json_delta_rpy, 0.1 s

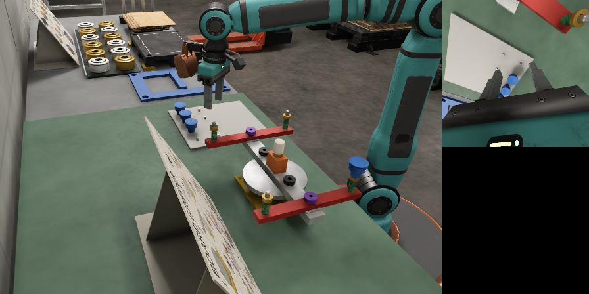R 563 -210 147, -1 1 -100, 75 66 0, 55. Base. Camera 942 716 632, -34 -77 -54, -92 38 4

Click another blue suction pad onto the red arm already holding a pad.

{"arm": {"position": {"x": 8.4, "y": -18.0, "z": -9.3}}}
